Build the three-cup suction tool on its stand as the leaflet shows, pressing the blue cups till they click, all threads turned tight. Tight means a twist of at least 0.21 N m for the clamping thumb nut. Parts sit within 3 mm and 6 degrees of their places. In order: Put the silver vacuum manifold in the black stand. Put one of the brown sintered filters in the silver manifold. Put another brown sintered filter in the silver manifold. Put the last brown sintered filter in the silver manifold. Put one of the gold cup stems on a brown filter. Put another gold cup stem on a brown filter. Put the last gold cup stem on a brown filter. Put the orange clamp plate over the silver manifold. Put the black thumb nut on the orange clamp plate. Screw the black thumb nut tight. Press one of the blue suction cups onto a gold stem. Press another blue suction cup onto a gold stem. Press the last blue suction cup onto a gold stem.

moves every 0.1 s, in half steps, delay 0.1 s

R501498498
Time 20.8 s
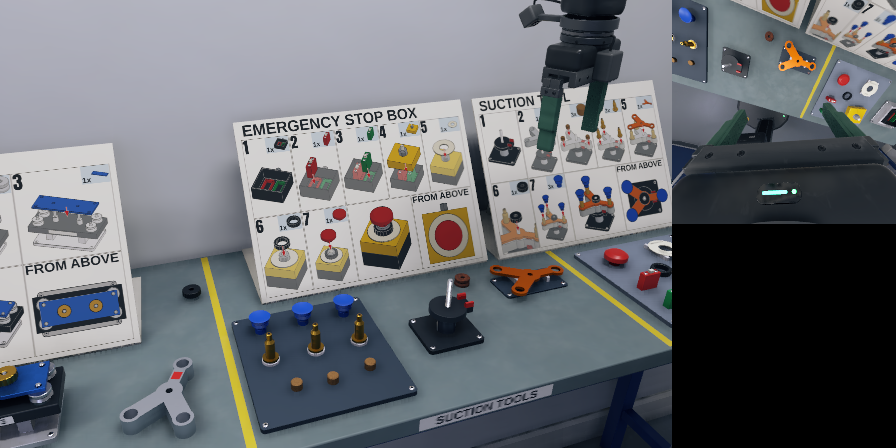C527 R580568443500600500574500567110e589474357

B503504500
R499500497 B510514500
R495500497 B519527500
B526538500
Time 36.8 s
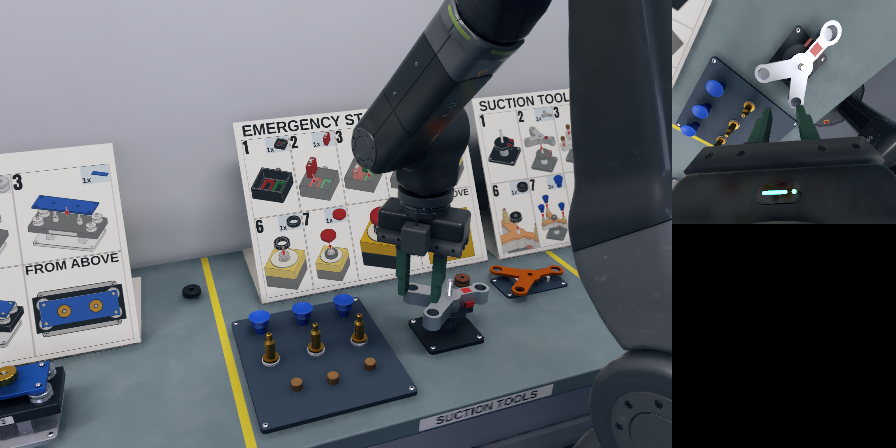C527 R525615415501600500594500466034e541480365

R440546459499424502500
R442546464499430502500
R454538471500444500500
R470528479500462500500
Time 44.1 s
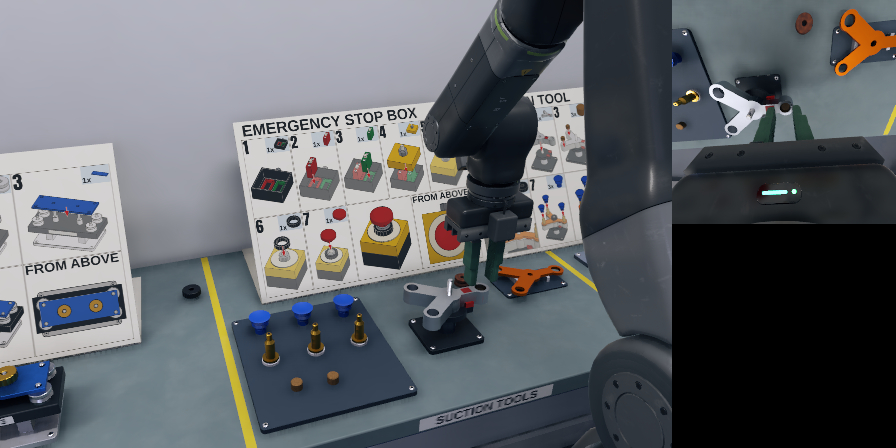C527 R551616429500600500595500531024e551482375

R442480464
R422492455
R412506447
R410518448
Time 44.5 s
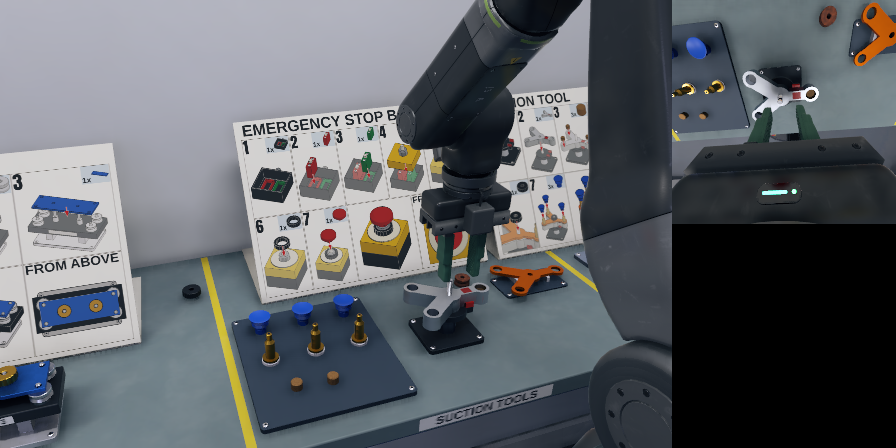C527 R539612422500600500595500531034e548479367

R411528449
R413534450
R416538449
R416540449
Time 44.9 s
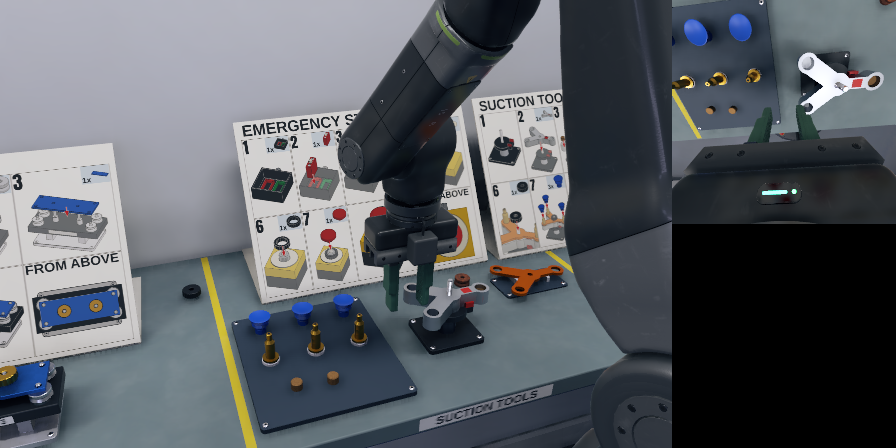C527 R520617411500600500595500531034e537481364

R419538453
R424536455
R439528465
R458518477
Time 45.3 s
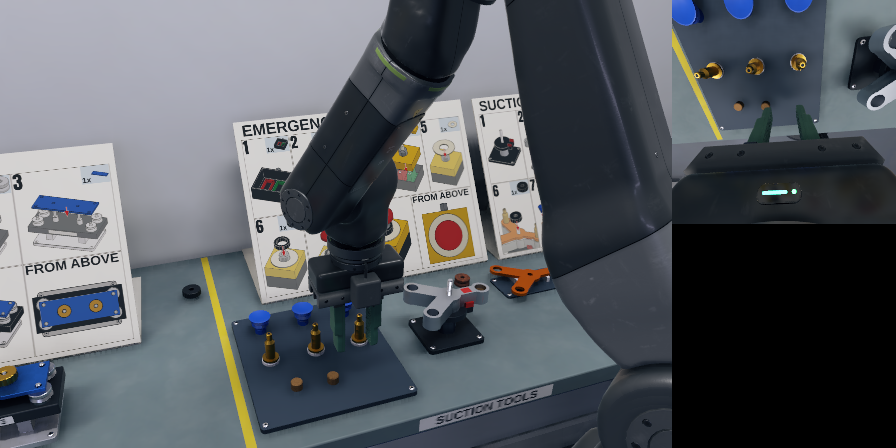C527 R503625401500600500595500532034e524485362

R481508488
R496502496
hold
hold
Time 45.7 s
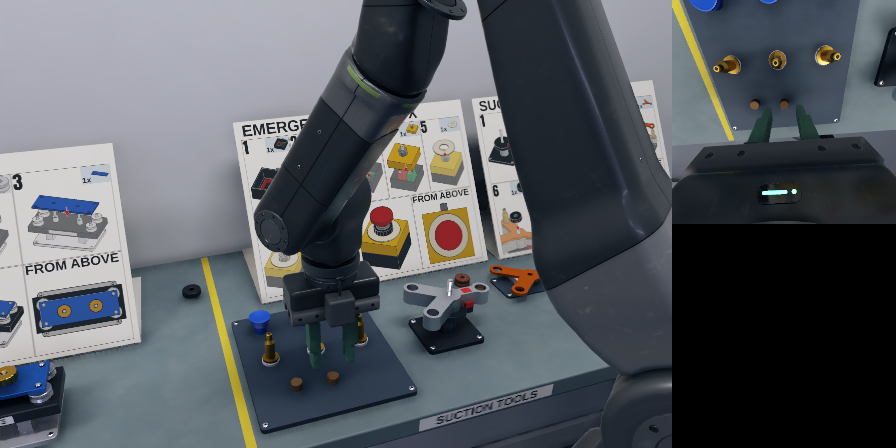C527 R497628398500600500595500531034e520487361

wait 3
R503500499
hold
hold
R503498499
hold
R503500499500500500495
R503514499
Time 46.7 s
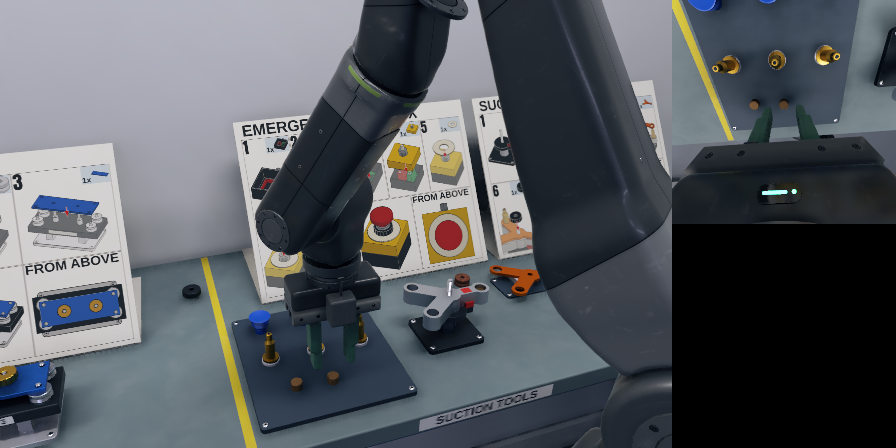C527 R497628398500600500595500531034e520487362

R503526499
R501530498
R501528498
R503516499
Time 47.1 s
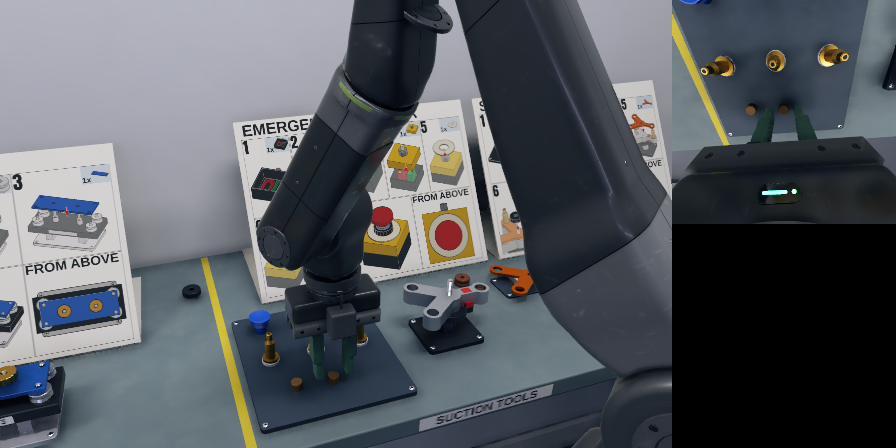C527 R498633398500600500595500531029e516490364

hold
hold
R501500498
R501500498500500500471
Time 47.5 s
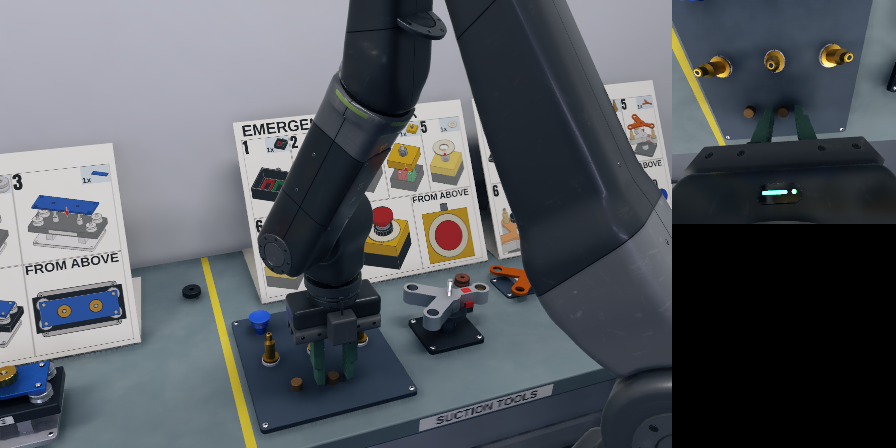C527 R498635398500600500595500531029e515491365

hold
hold
hold
hold
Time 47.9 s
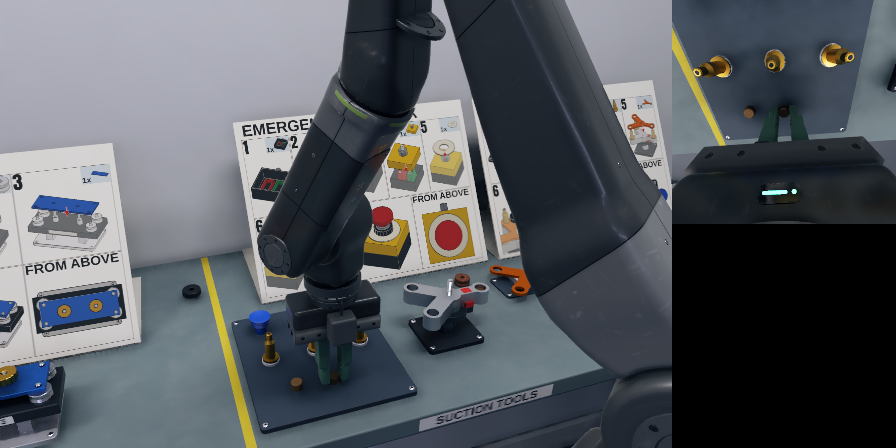C527 R498635398500600500595500531015e515491365

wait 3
R503480499
R508462502
R526454511
R546454521
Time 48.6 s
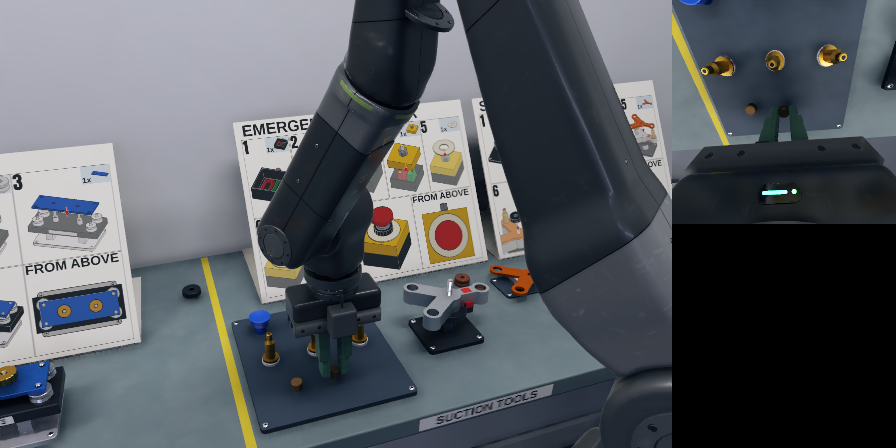C527 R498631398500600500595500531014e518488363

R565456530
R577458534
R581458536
R581458534
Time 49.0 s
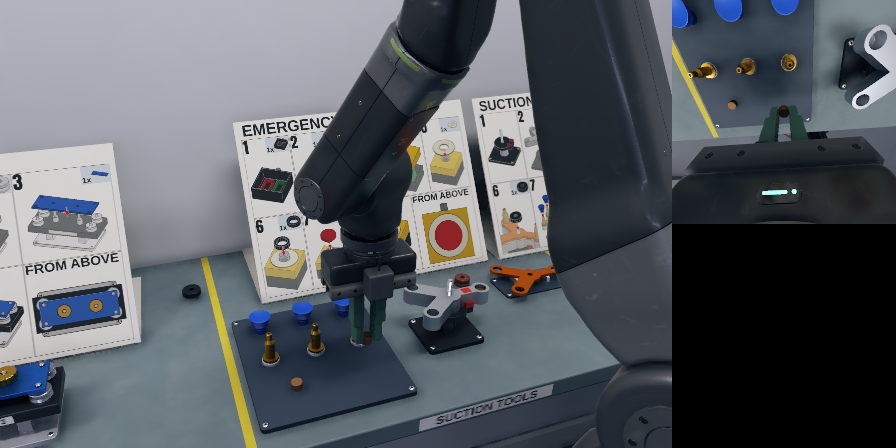C527 R511621404499600499595501531014e531482363

R580460533
R573464532
R556474526
R538482517
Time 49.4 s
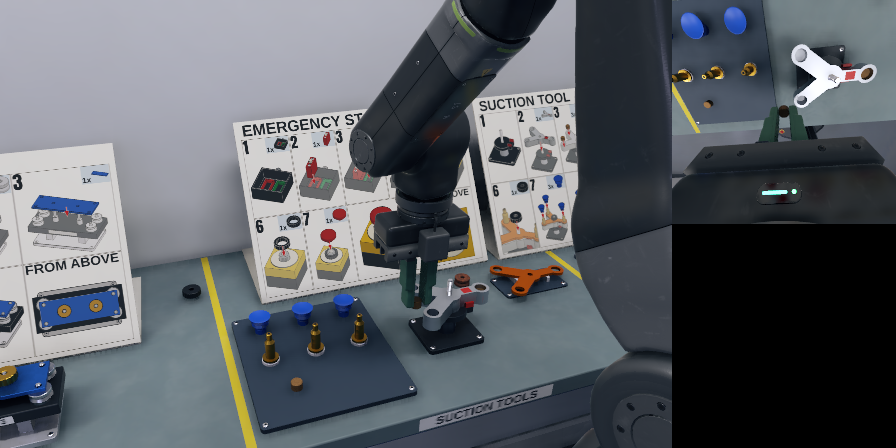C527 R527613412499600499595501531014e543478361

R518490509
hold
hold
R499500497
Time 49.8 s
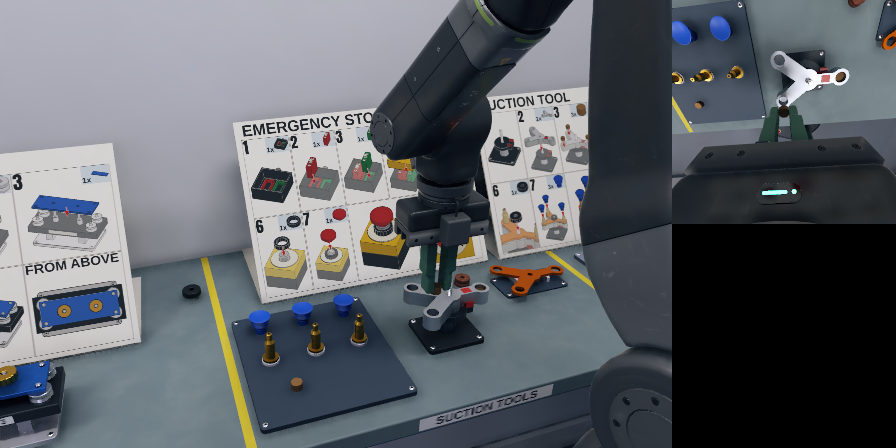C527 R532611415500600500595500531014e546478361

hold
hold
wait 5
R501516498
R501534498
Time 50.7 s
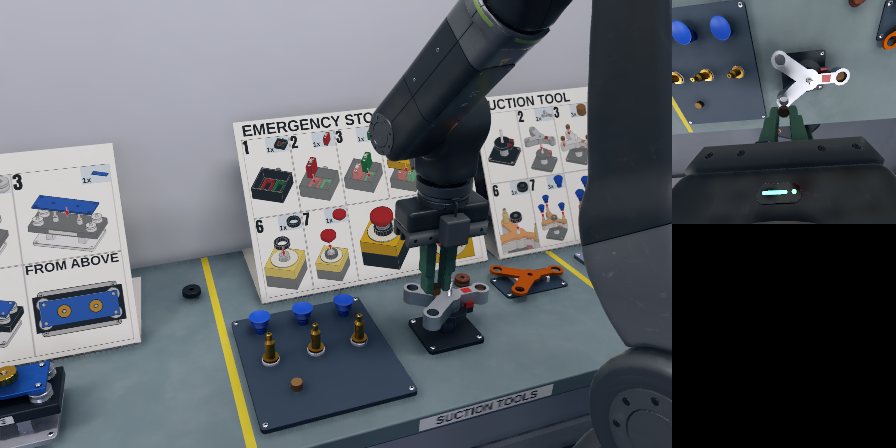C527 R532611414500600500595500531014e546478361

R501538498
R501530498
R501522498
R501516498
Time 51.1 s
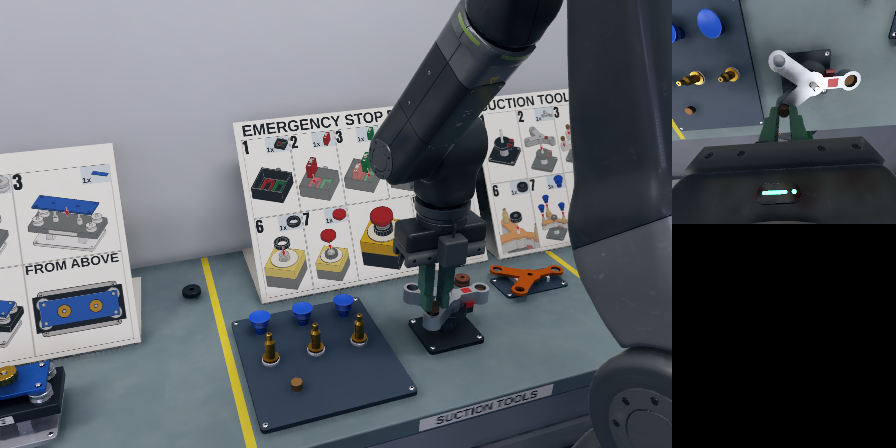C527 R532618414500600500595500531014e542480367

hold
hold
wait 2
R500500500502500501510
hold
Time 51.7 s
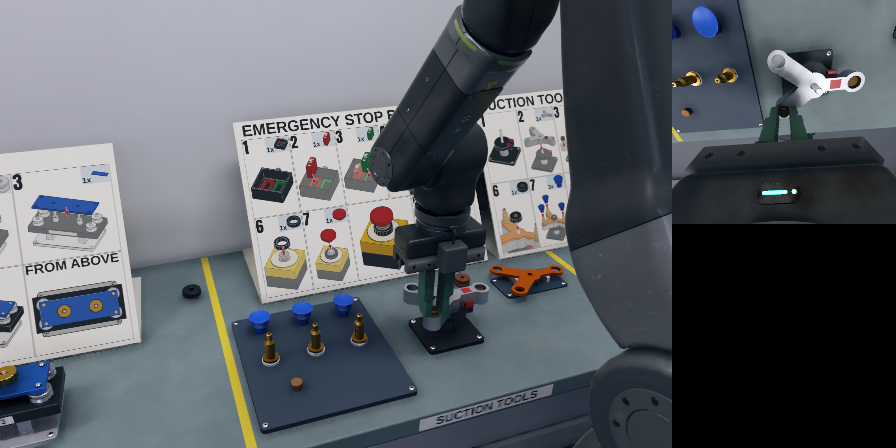C527 R532620414500600500595500531014e541481368

hold
hold
hold
hold
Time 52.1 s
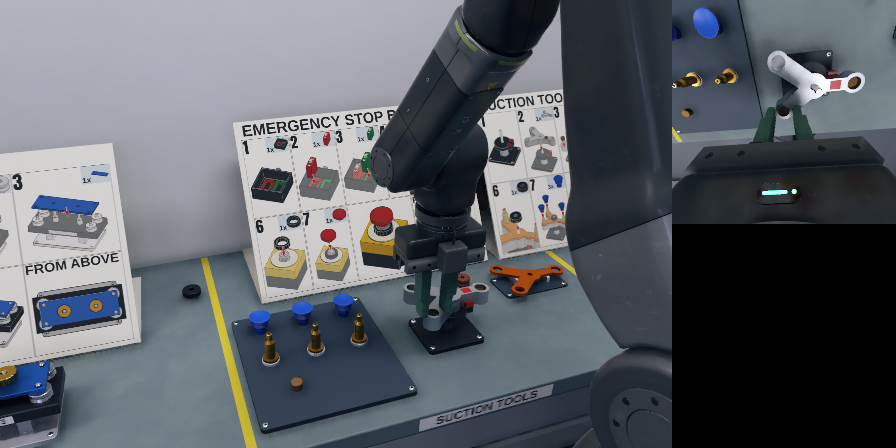C527 R532620415499600500595500531024e541481368

R492484494500500500510
R480474490
R456482480
R430502470
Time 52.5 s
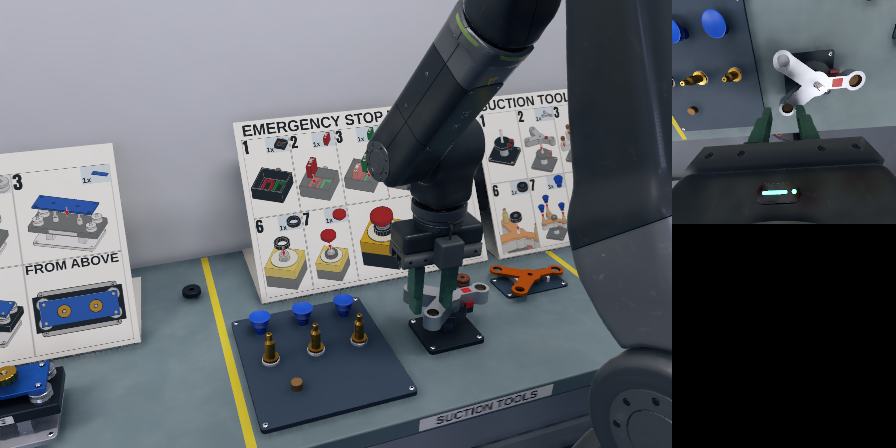C527 R530617414499600500595500532034e542480366

R411516463
R405524462
R404526459
R402528458
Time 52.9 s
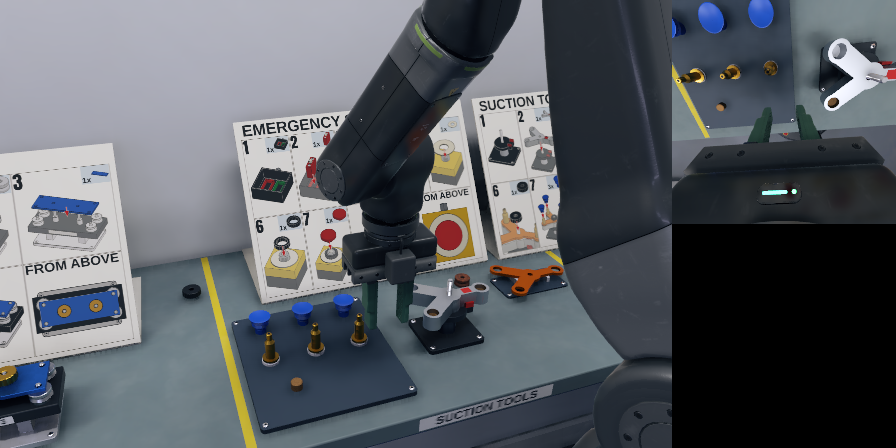C527 R513620406500600501595500531034e532482363

R403528461
R411526464
R429520471
R453514479
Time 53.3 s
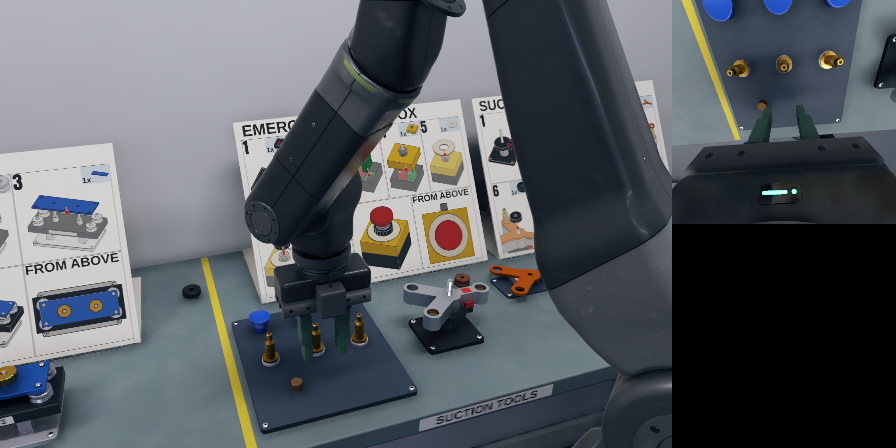C527 R492626398500600501595500531034e519487360

R477506488
hold
hold
hold
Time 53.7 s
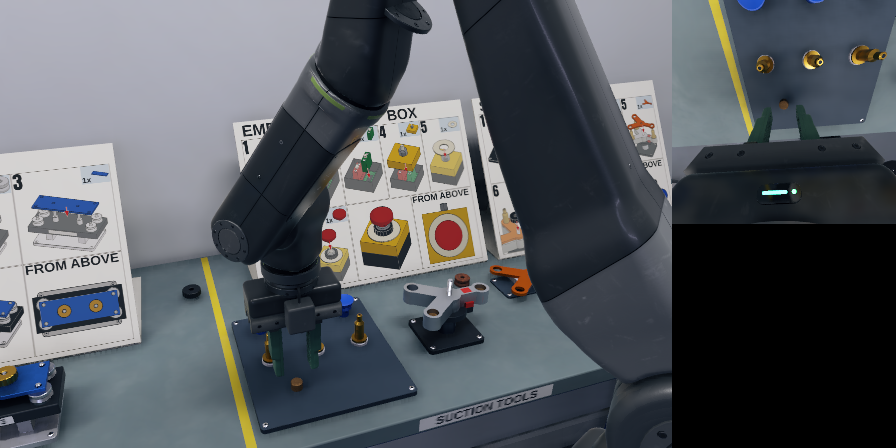C527 R486628395500600500595500531034e514489359

hold
R501514498500500500495
R501528498
R500532500
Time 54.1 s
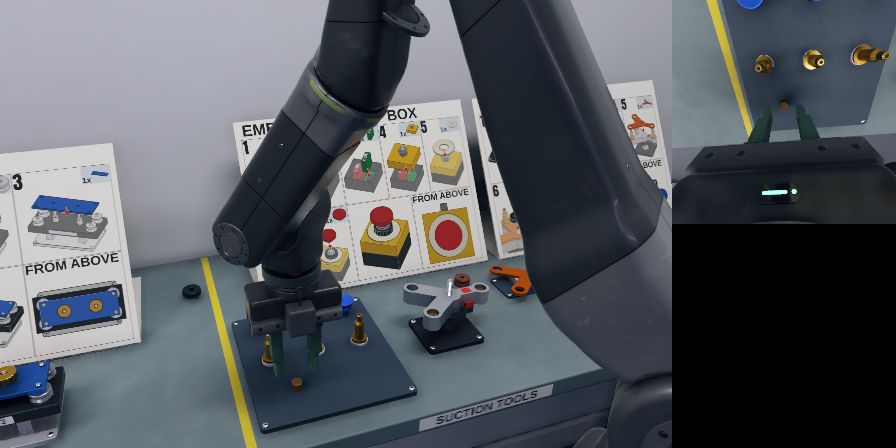C527 R486629395500600500595500531034e513489359

R502526501
R503516499
hold
hold
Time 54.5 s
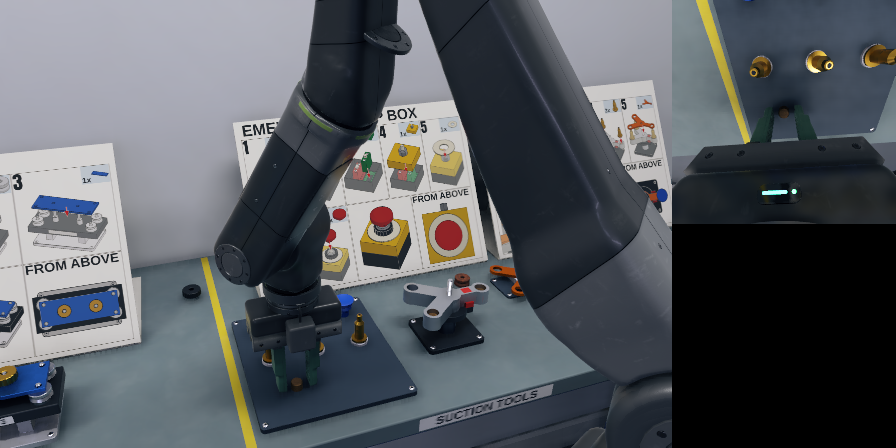C527 R486635395500600500595500531029e509493362

hold
hold
hold
R501498498500500500471
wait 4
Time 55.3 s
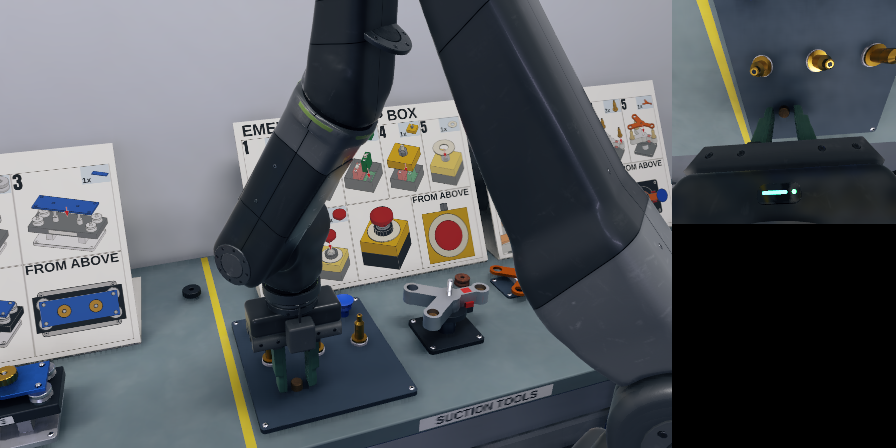C527 R485635395500600500595500531017e509493362

hold
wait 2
R504480502
R508458506
R526446520
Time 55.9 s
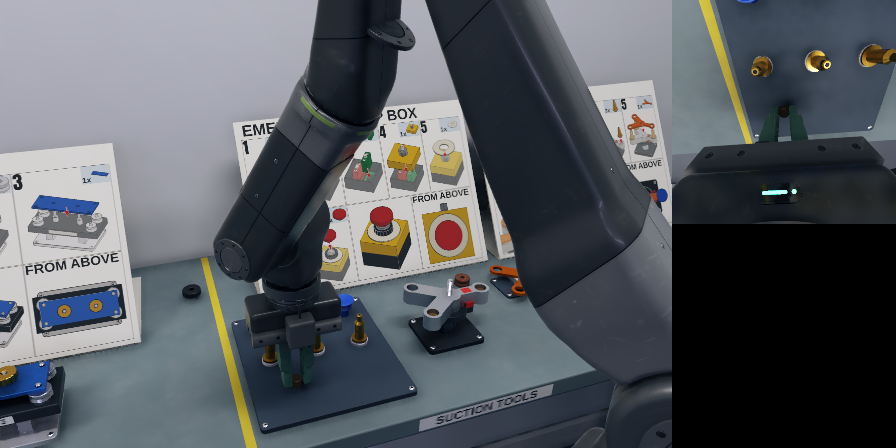C527 R486632395500600500595500532014e510492361

R546444534
R561448548
R571456555
R575466560
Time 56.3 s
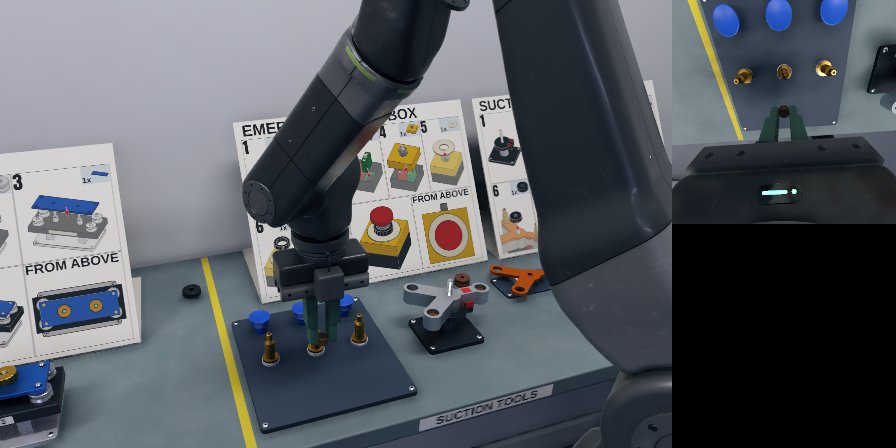C527 R496621404499600500595501531014e522485361

R578472563
R580476564
R578476563
R575478560
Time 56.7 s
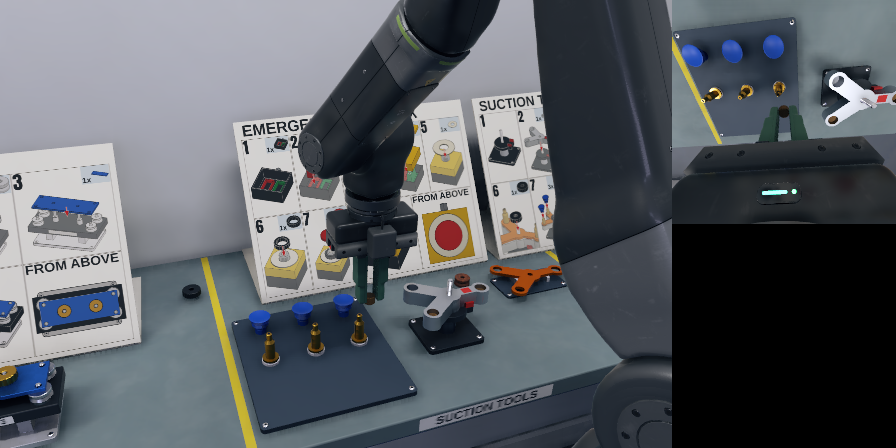C527 R512615418499600500595501531014e533483365

R570480557
R556484544
R539490530
R520494514
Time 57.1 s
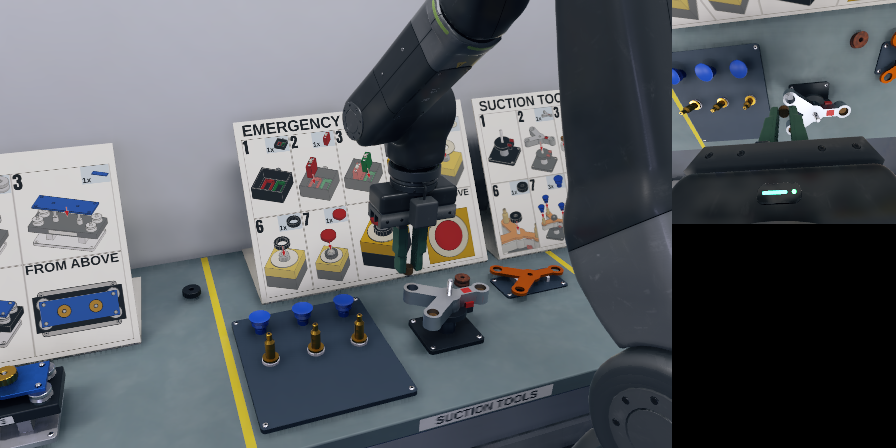C527 R526611429499600500595501531014e541482370

hold
hold
hold
hold
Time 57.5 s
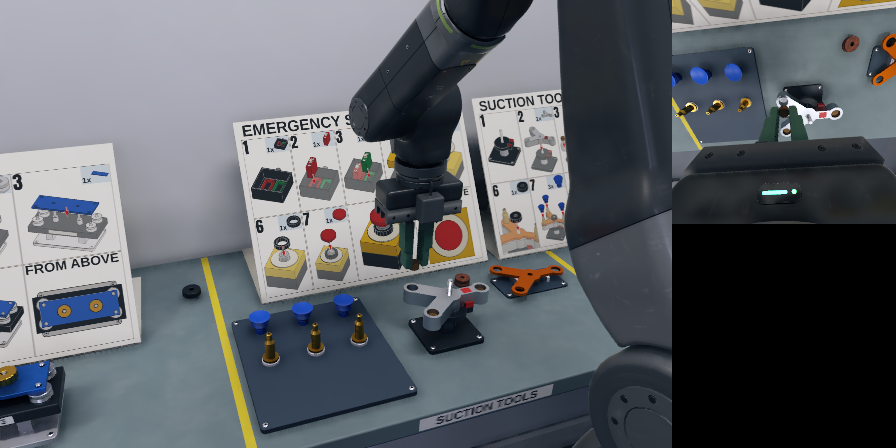C527 R527611430500600500595500531014e542482371

hold
hold
R499500497
hold
R499498497
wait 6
R502516496
R503534495
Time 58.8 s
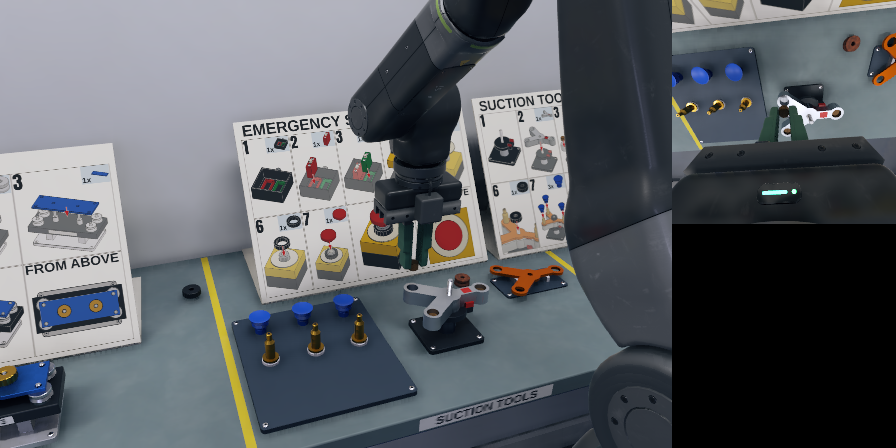C527 R527611430500600500595500531014e542482371

R502538496
R501530498
R501522498
R501516498
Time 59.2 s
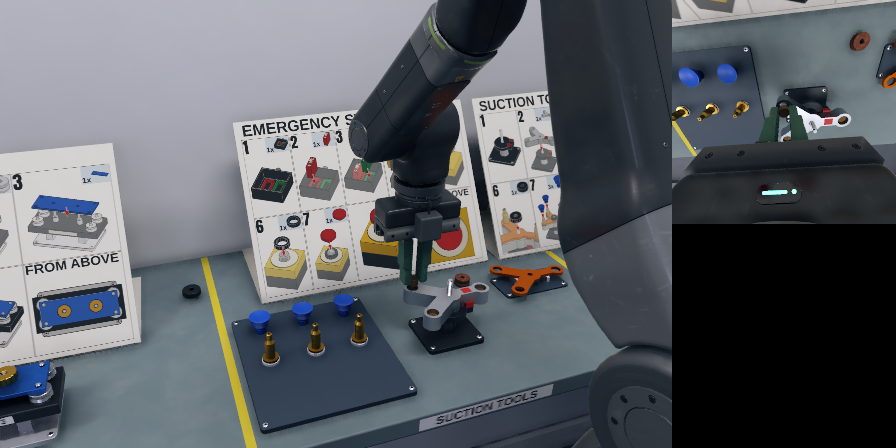C527 R527618430500600500595500531014e539485375

hold
hold
hold
R501498498500500500510
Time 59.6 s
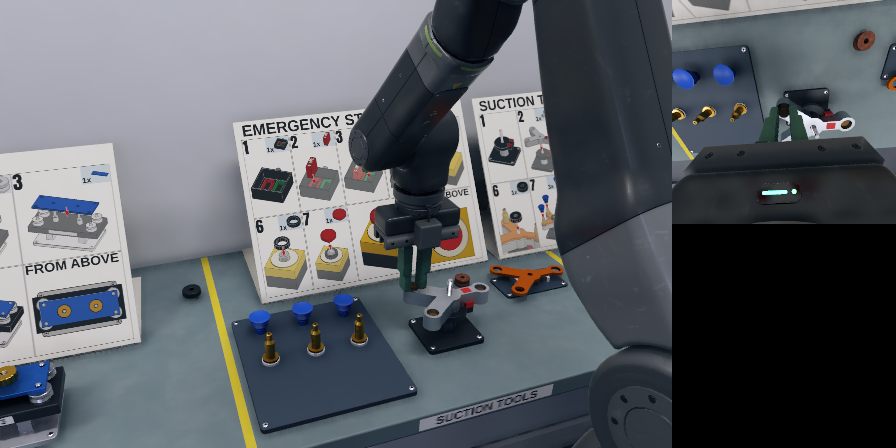C527 R527620430500600500595500531014e538486377

hold
hold
hold
hold
hold
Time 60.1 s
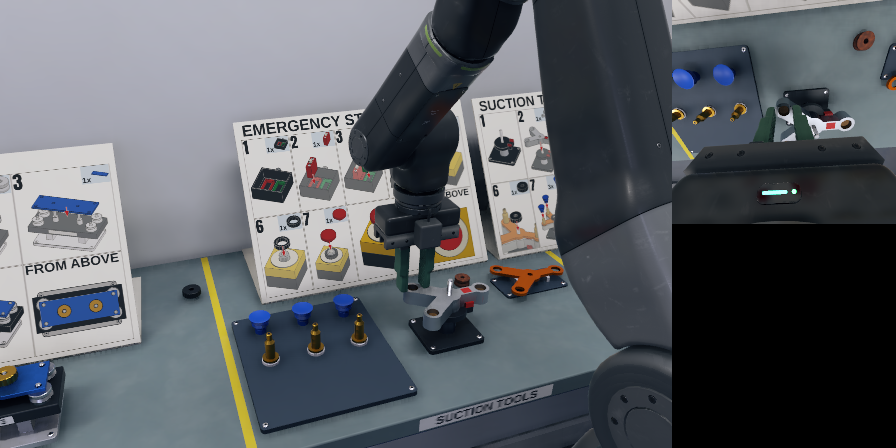C527 R527620430500600500595500531024e538486377

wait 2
R496486494500500500509
R486476488
R466482479
R445498471
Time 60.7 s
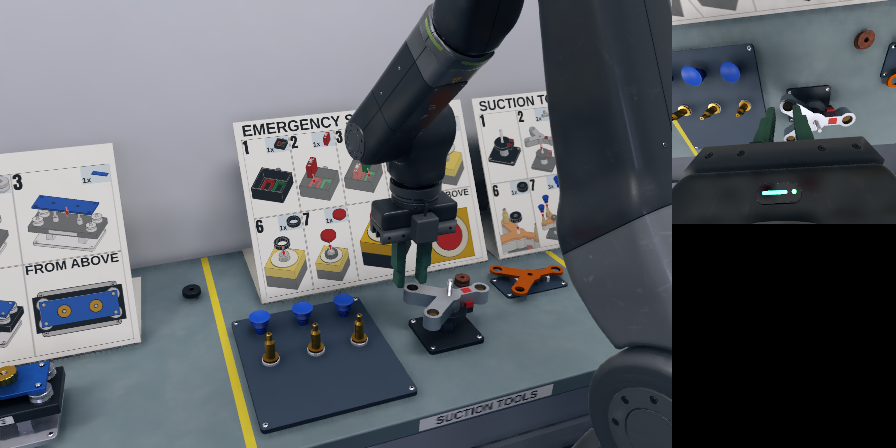C527 R525617429500600500595500531033e538485374

R431510463
R428516460
R443516467
R462512477
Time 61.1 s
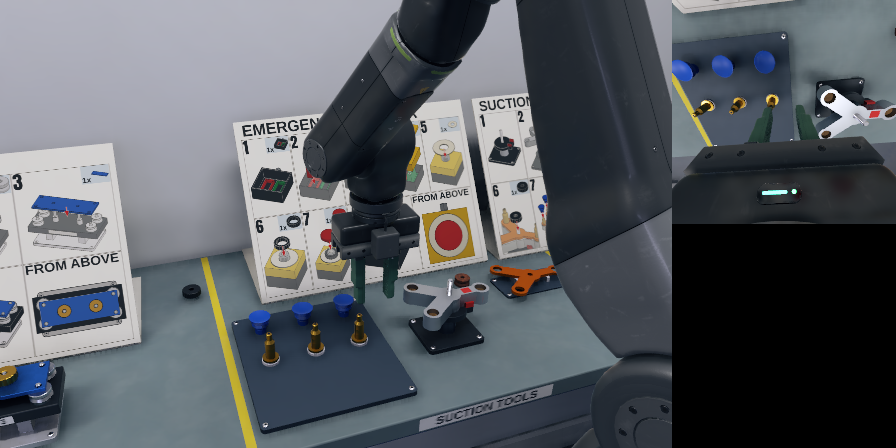C527 R510620421500600500595500532033e532485371

R481506488
hold
hold
hold
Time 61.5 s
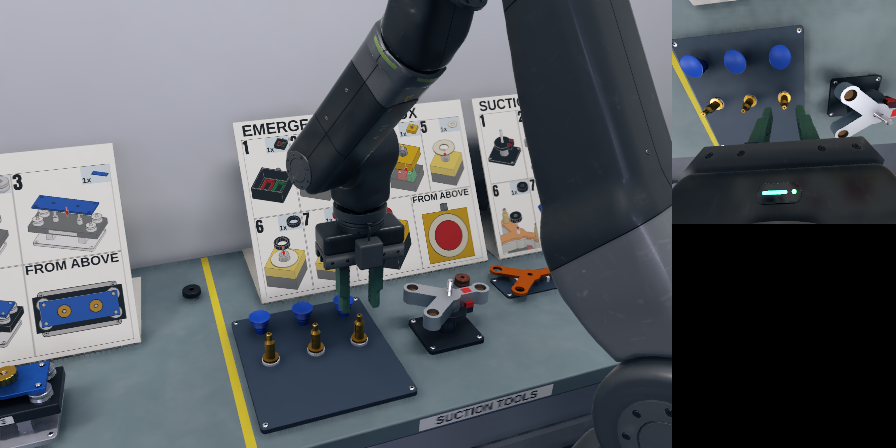C527 R507621419500600500595500531033e528486370

hold
R503510499500500500495
R503524499
R501534498
R501536498
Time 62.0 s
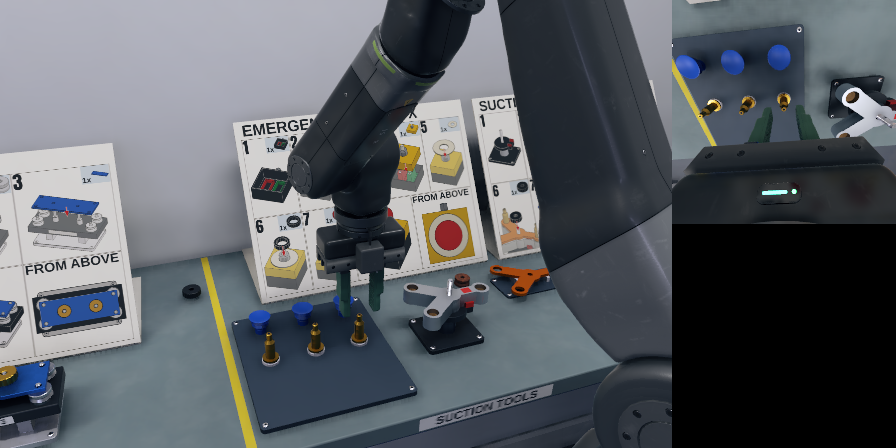C527 R507624419500600500595500531033e527488372

R501532498
R501526498
R501514498
hold
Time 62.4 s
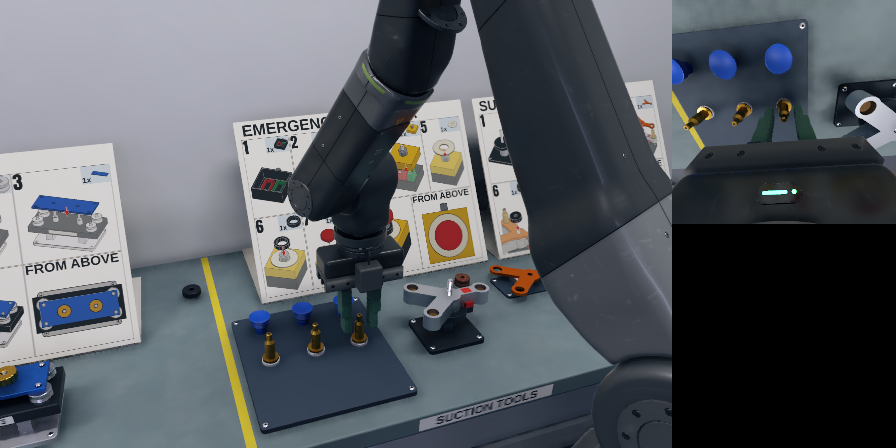C527 R507631419500600500595500531028e523492376

hold
R503498499500500500472
hold
hold
hold
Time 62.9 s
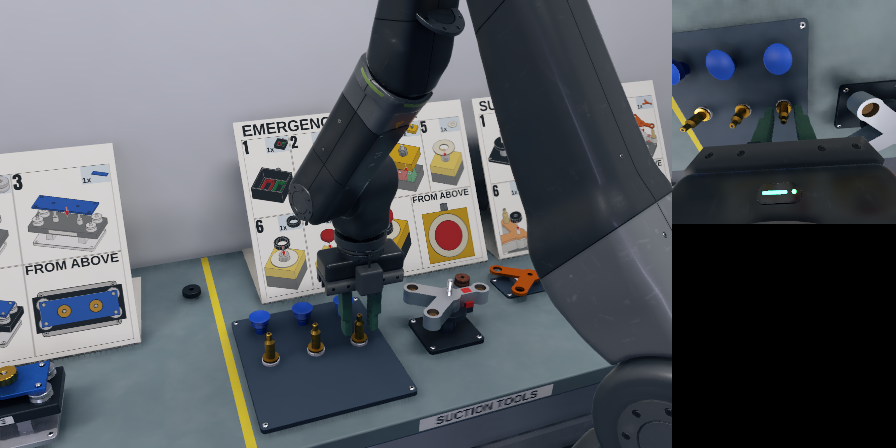C527 R507631419500600500595500531020e523492376

hold
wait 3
R501480498
R503460499
R513442500
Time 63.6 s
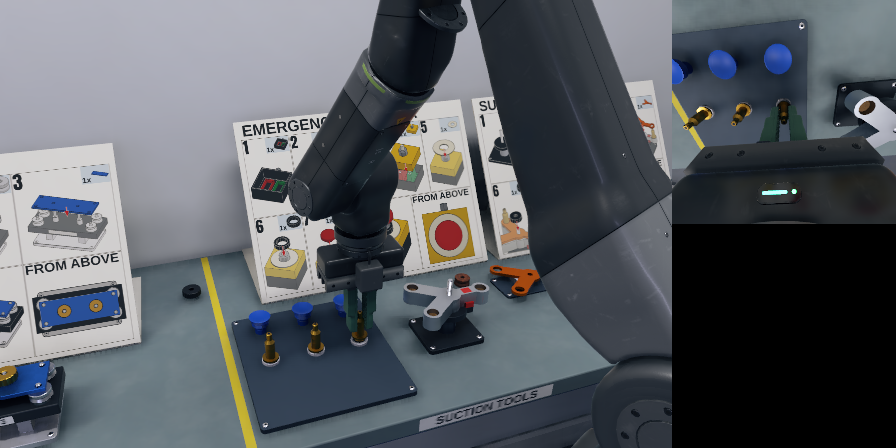C527 R507629419500600500595500531012e524491375

R530434504
R553436511
R572442516
R582448519
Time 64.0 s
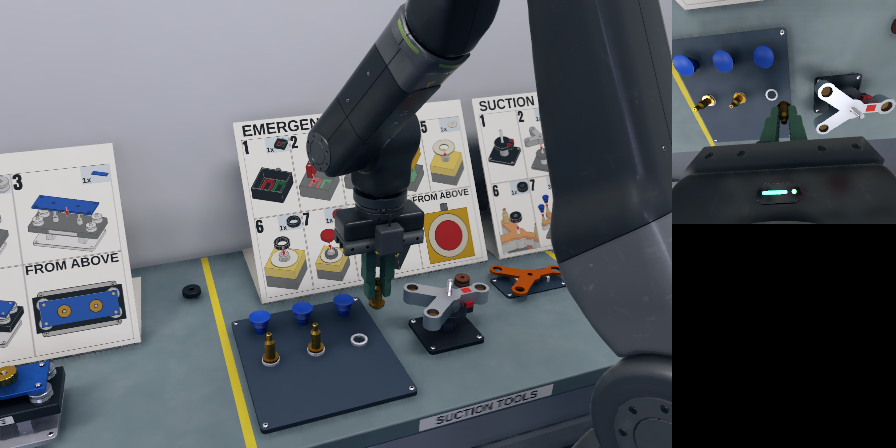C527 R515615421500600500595500532012e533484369

R587454519
R591468519
R595480520
R593494520
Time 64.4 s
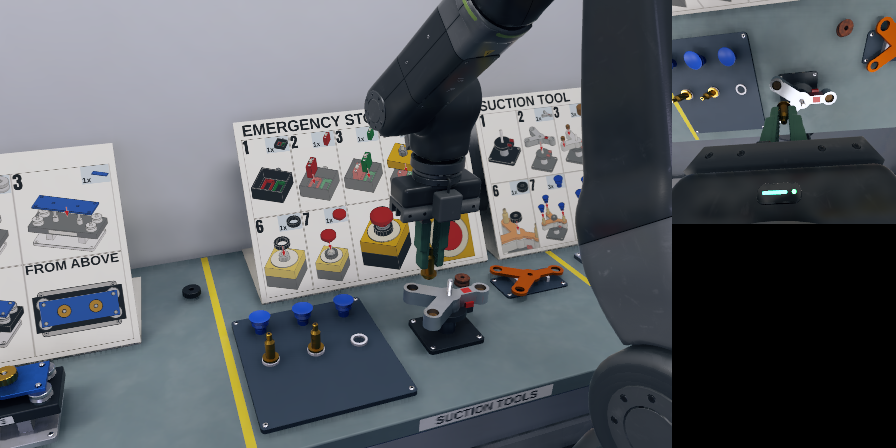C527 R531607425499600500595501531012e546479365

R587502519
R566508515
R544510511
R521508504
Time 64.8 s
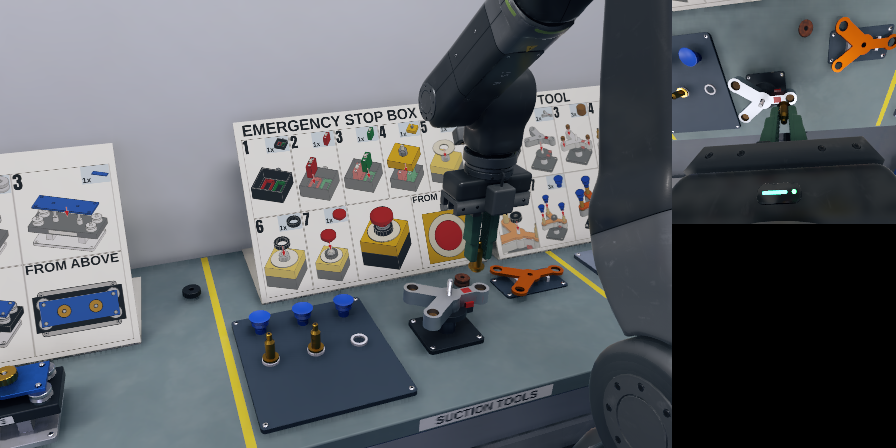C527 R550608430500600500595501531012e553479368

R507502499
hold
hold
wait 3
R498514499
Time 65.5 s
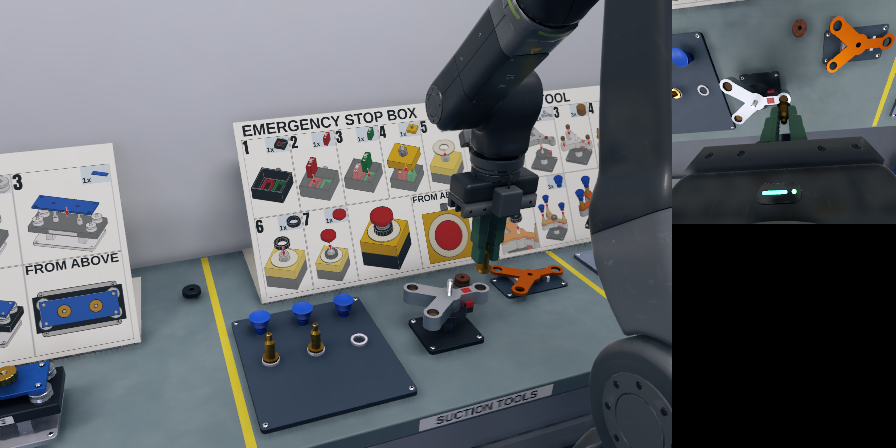C527 R552608430500600500595500531012e553480369

R498528499
R498532499
R499526497
R499520497
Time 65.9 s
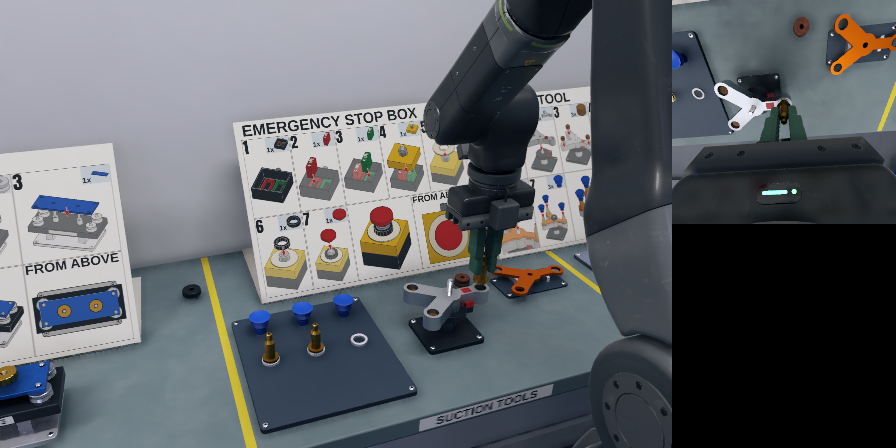C527 R552614430500600500595500531012e552481373

R501514498
R501506498
hold
hold
R499500497502500501511
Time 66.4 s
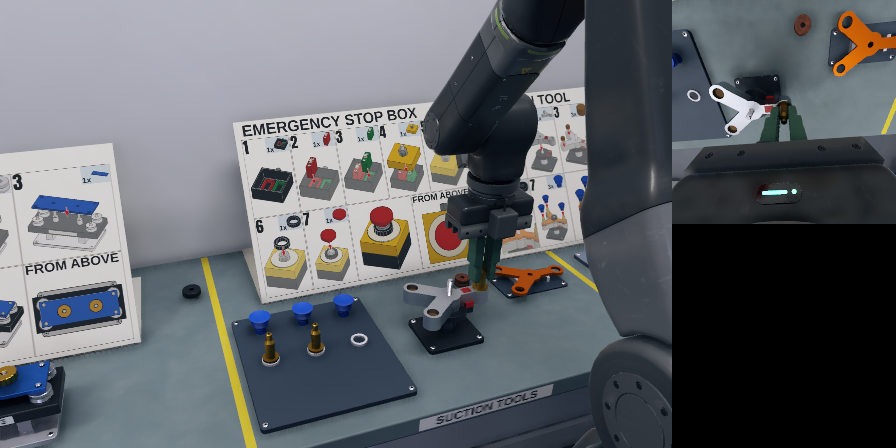C527 R552617430500600500595500531012e551483376

hold
R501500498500500500500
hold
hold
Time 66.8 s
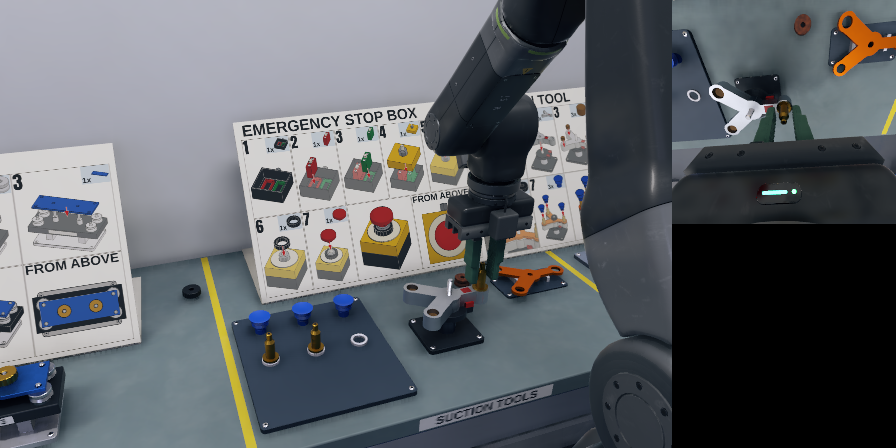C527 R552617430500600500595500531023e551483376

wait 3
R499478497500500500509
R496456498
R486450493
R470458489
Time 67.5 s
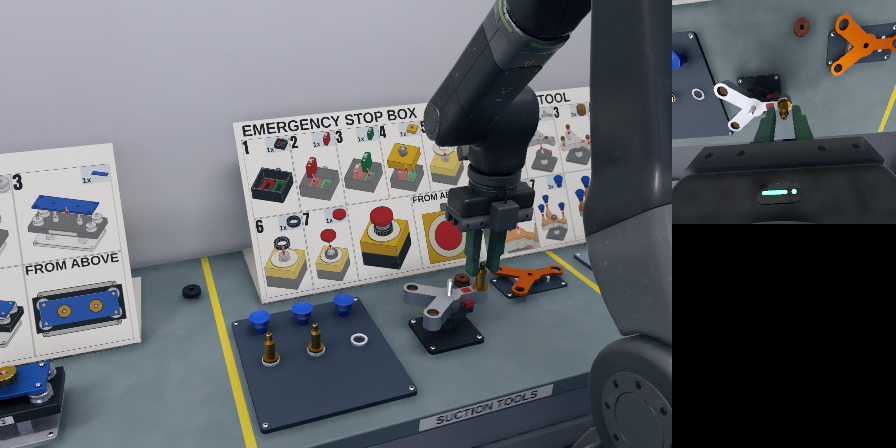C527 R552612430500600500595500531023e552481372

R441480484
R417500479
R403516474
R402524473
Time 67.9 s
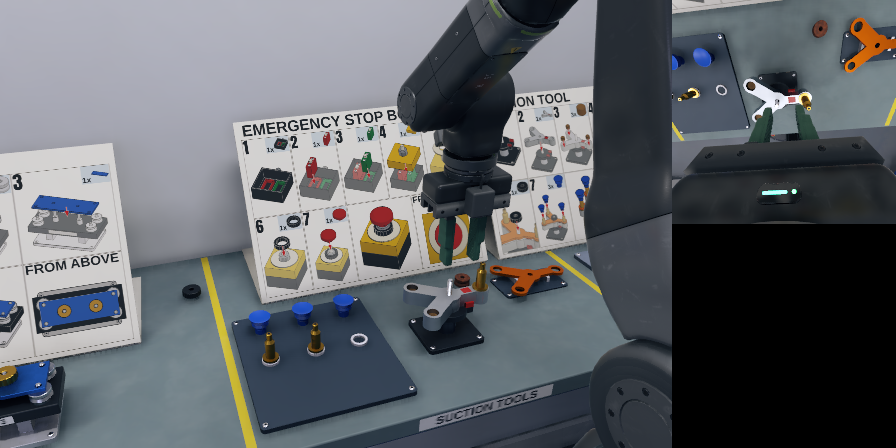C527 R540607427500600500595500531032e549479367

R402528473
R402526473
R402526473
R402528473
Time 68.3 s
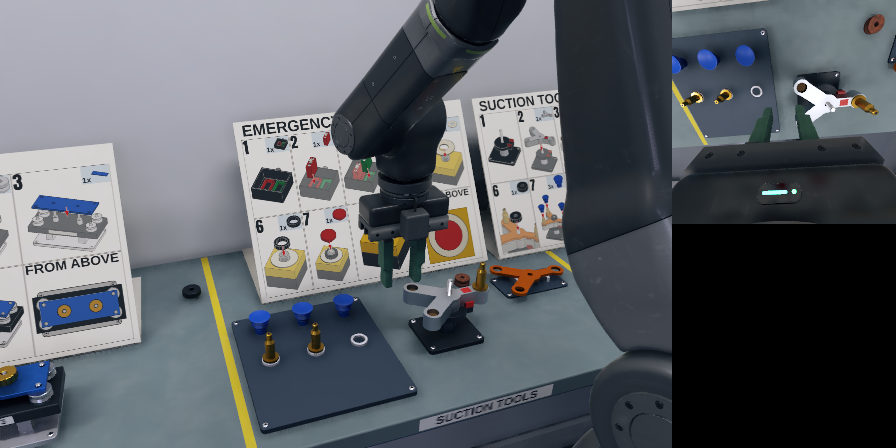C527 R521612422501600500595499531032e537482367

R403528474
R410524475
R429518480
R453512486
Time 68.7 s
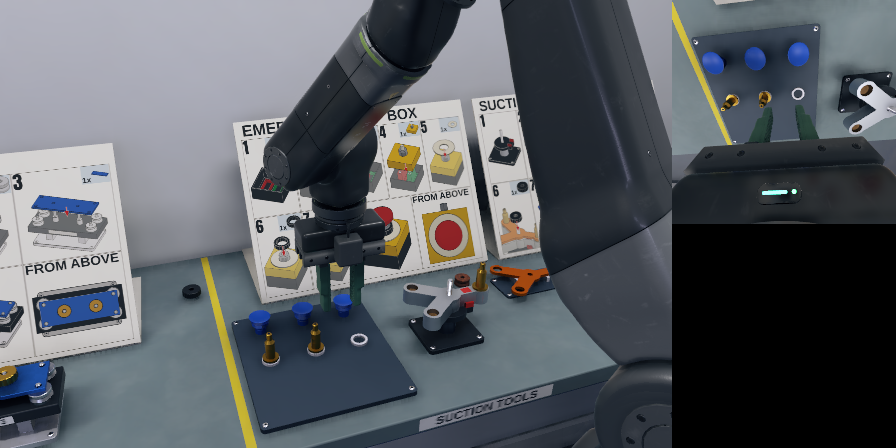C527 R498619416501600500595499531032e525486367

R477506493
hold
hold
hold
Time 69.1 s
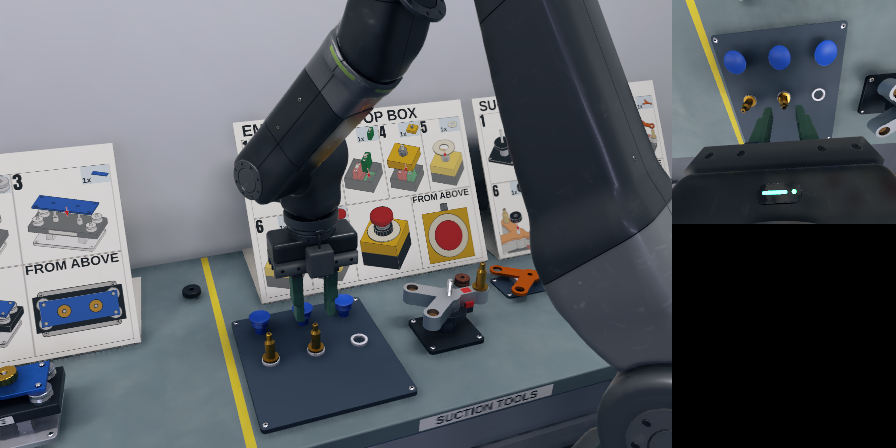C527 R491621414500600500595500531032e521488366

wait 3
R503500499
hold
R503498499
hold
hold
